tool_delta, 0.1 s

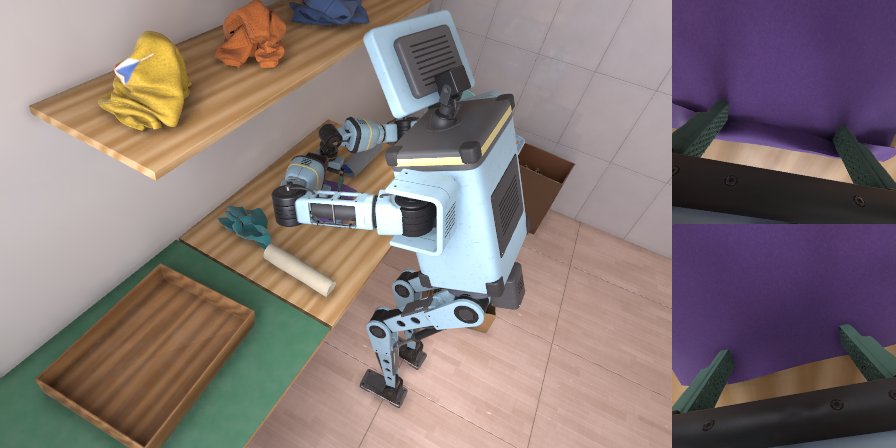R 74 1136 1399, 0 100 -1, -93 0 36, 110. L 28 1136 1229, 0 100 -1, 93 0 -36, 110. Base. Camera 1149, 7 69 72, 99 -10 0

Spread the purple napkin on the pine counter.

R491493503501499504501 L494501501500500504499 B500500500
